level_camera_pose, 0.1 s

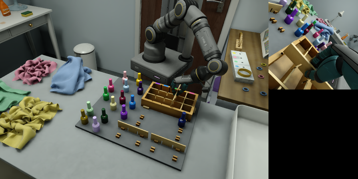R 201 569 667, -14 99 8, -92 -16 36, 1, tips 12 32 105, 18 45 105, 3 45 106. Base. Camera 1439, 1 64 77, 100 -1 0
R550642417486599508408484536001t500500500i500500500m500500500 B500500500

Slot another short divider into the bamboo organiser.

R550642417486599507408484535000t499504499i499498499m500499499
